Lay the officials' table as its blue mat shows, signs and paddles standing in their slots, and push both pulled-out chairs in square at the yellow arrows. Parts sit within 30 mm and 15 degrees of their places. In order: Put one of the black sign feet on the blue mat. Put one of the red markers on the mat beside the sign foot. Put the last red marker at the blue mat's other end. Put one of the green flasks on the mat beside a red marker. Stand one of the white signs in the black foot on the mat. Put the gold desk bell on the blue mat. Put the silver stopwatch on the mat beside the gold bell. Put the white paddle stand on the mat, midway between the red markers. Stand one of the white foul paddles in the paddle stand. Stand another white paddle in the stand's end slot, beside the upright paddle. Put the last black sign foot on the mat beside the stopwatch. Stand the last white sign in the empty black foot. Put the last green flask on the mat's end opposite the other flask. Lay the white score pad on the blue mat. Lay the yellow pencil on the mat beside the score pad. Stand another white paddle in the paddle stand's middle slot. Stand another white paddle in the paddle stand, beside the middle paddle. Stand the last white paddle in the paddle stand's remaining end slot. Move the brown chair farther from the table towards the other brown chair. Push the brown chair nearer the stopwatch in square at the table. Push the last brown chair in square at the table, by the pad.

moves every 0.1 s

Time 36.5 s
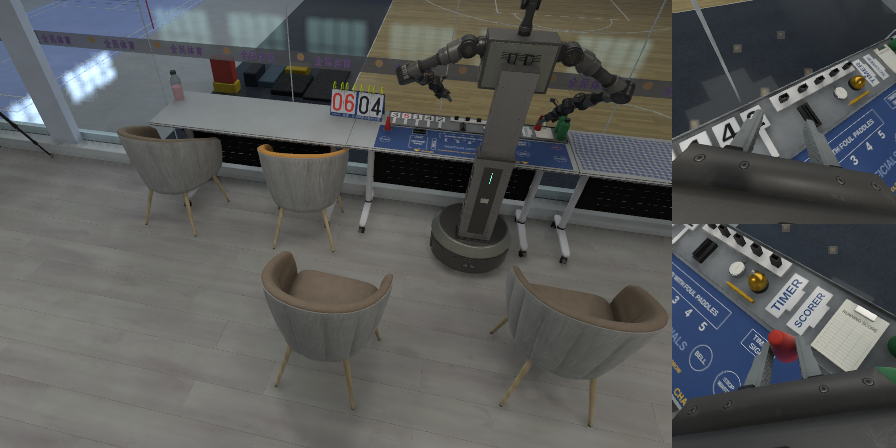C543 R823858868462579549579500561031e879769793 L679842923558571541558499419056e592771858

R552502471e516463485
R551509472
R549517474
R545528476
R540535479
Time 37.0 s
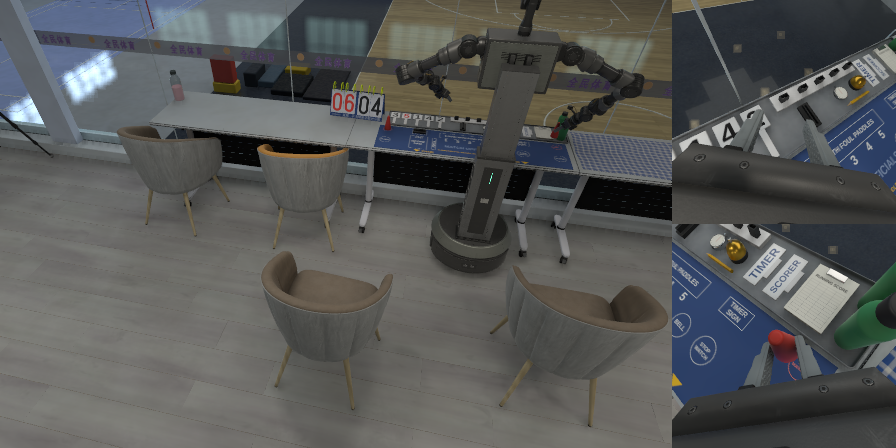C543 R846865856462579549579500561031e883758788 L678842923558571541558499419056e592771858

R530540483
R520539488500501500500
R510531494
R504520499500500500525
R501510501
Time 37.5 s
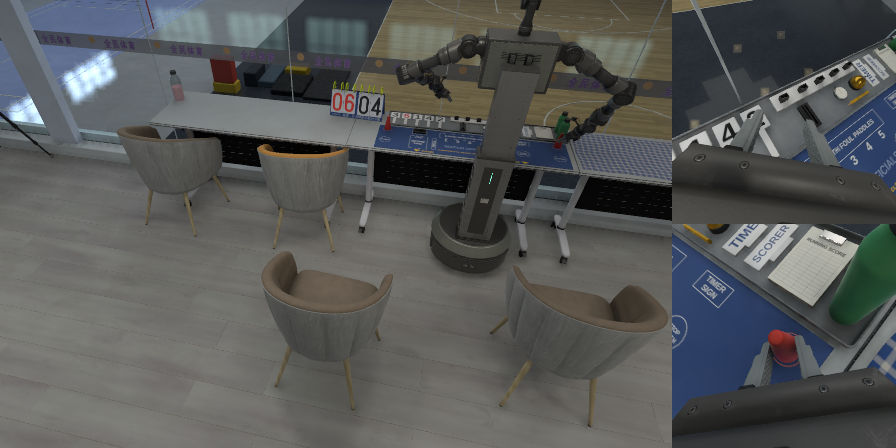C543 R854880852462578549579500561038e878768788 L679842923558571541558499419056e592771858

R500505500
hold
hold
hold
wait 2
R500487500
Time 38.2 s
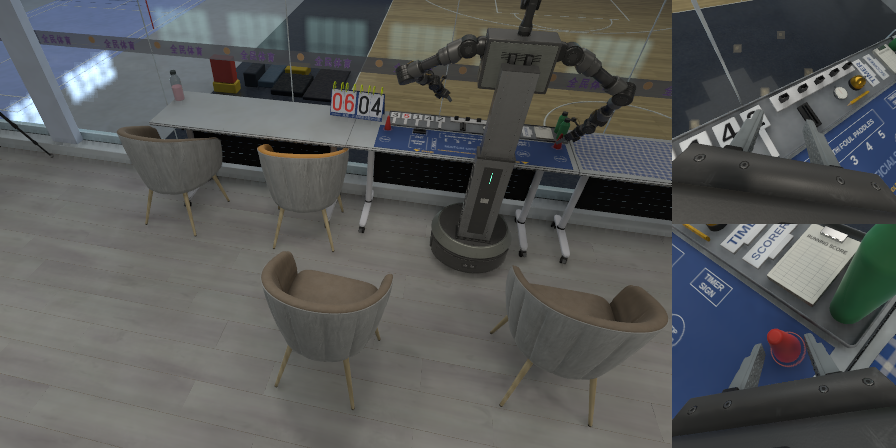C543 R853881852462578549579500561056e878769788 L679842923558571541558499419056e592771858

R501473501500500500524
R503457503
R506448508501500501500
R514448517502500502500
R521454527504500503500
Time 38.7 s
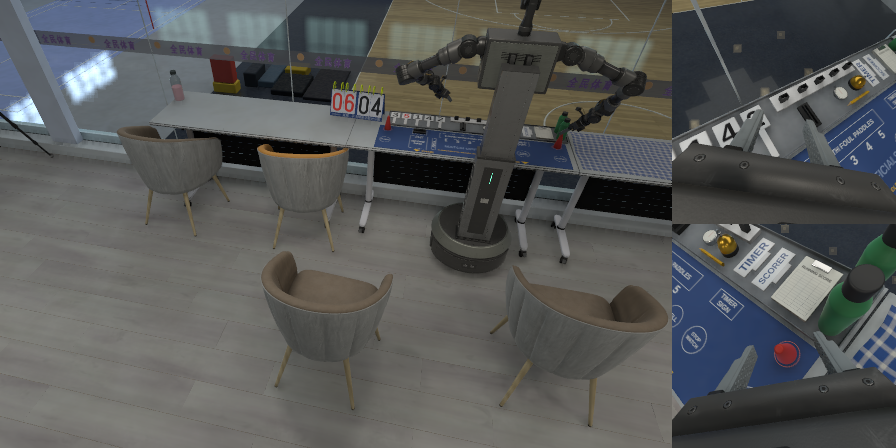C543 R855864853462578549579500561079e885753787 L679842923558571541558499419056e592771858

R529469537505500503500
R534484541505500504500
R531495538505500504500
R525498529504500503500
R514500516
